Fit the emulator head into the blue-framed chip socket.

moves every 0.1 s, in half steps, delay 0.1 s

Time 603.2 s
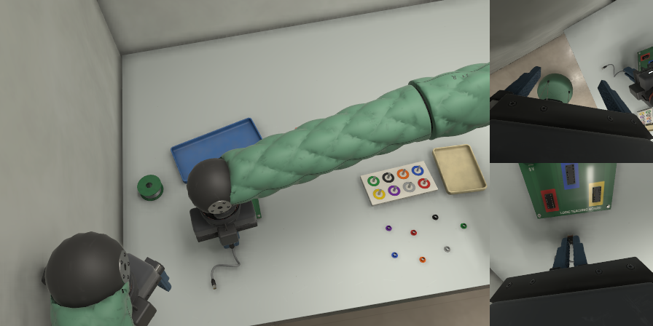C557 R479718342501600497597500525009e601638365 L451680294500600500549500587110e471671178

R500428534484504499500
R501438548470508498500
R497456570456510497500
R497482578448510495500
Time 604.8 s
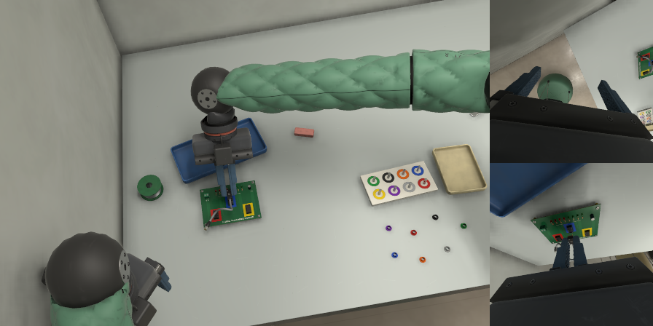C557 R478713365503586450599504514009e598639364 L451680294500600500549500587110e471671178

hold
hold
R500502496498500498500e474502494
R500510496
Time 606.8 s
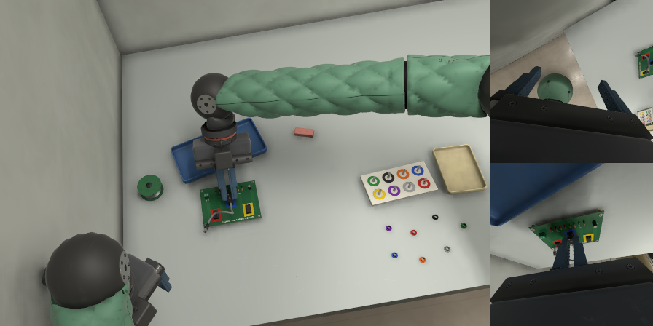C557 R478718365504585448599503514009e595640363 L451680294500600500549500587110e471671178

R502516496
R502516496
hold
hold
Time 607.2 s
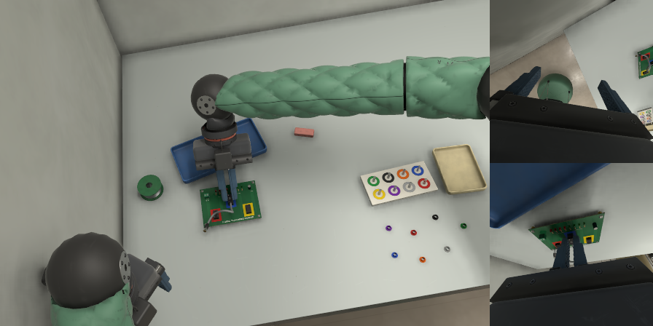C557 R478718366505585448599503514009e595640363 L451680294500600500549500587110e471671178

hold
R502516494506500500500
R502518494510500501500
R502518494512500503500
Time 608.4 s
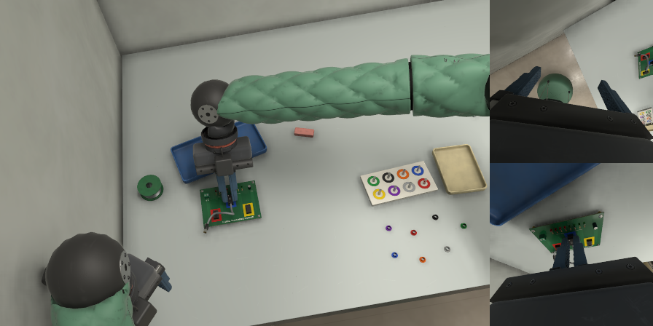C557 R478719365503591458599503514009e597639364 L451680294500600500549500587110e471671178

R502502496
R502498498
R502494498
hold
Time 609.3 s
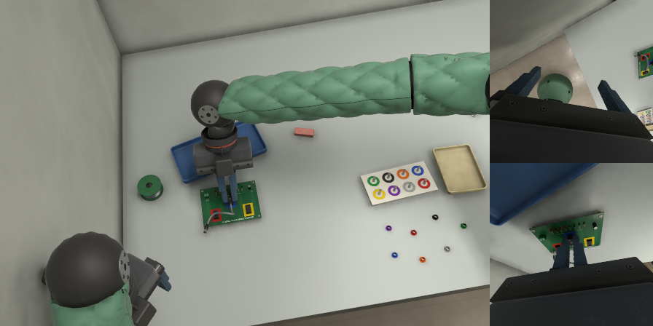C557 R478719365503591459599503514009e598639364 L451680294500600500549500587110e471671178

hold
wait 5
R502496496500500500513
hold
hold
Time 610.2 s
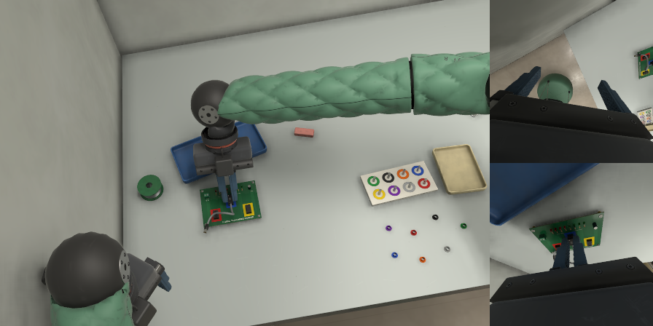C557 R478719365503591459599503514021e598639364 L451680294500600500549500587110e471671178

hold
hold
R500482504
R499460512500500500503
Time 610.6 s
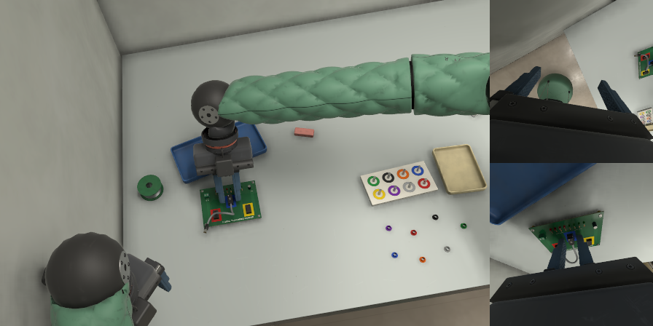C557 R478718365503591459599503514022e598639364 L451680294500600500549500587110e471671178

R495438522
R496426524500500500524
R496418526
R498414526500500500515
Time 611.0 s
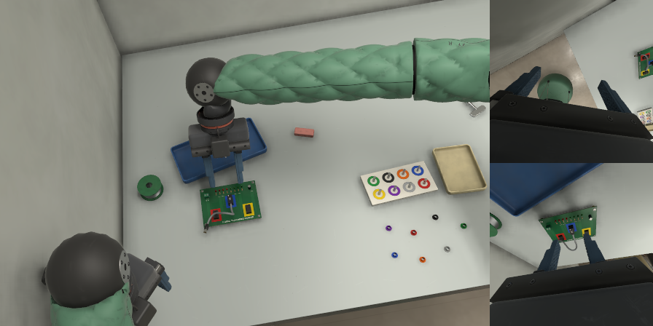C557 R477707370503591459599503514046e598635366 L451680294500600500549500587110e471671178

R497424522
R497430520e478474507
R499456510
R500476504
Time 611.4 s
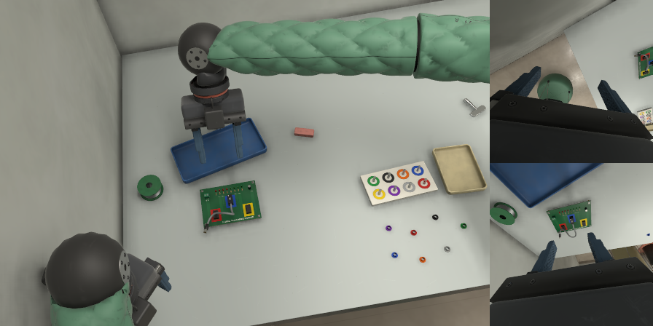C557 R476692375503591459599503514061e598629369 L451680294500600500549500587110e471671178

hold
hold
hold
hold
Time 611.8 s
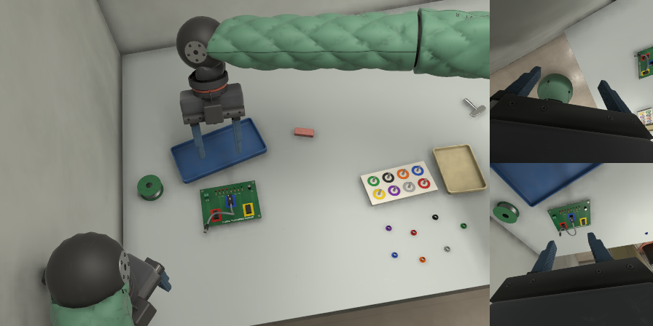C557 R476691375503591458599503514061e598628370 L451680294500600500549500587110e471671178

hold
hold
hold
hold
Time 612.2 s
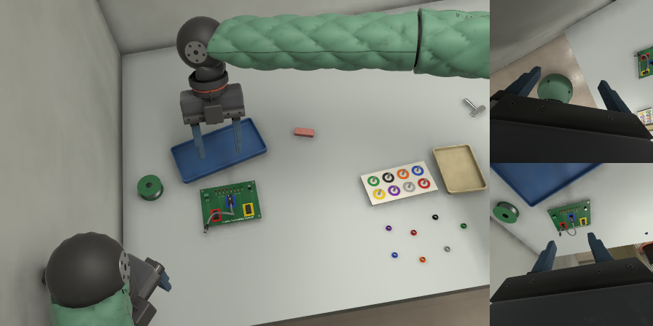C557 R476691375503591458599503514061e598628370 L451680294500600500549500587110e471671178

done
